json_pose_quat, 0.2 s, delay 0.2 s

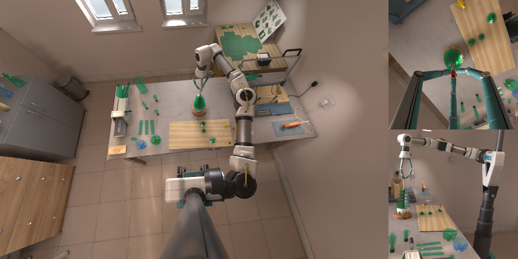R 710 -101 331, 0 0 -100, -53 85 0, 13, tips 0 -12 199, 11 6 199, -12 7 199. Base. Camera 45 -10 1155, 37 -2 -93, -7 -100 0
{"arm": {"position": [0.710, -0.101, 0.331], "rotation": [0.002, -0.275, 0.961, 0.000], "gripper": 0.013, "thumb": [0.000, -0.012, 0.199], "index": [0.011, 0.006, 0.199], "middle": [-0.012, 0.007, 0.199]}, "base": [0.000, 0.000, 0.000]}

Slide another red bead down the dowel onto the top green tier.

{"arm": {"position": [0.710, -0.101, 0.287], "gripper": 0.000, "thumb": [0.000, -0.002, 0.196], "index": [-0.003, 0.000, 0.194], "middle": [0.002, 0.000, 0.193]}}
